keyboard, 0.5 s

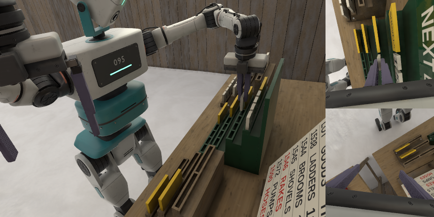R -216 211 288, 0 100 0, 94 0 33, 128. L 250 415 706, 5 99 9, 85 0 -52, 9. Base. Camera 612, -7 52 85, 99 13 0

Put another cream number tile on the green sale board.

L> d1 f13 x9
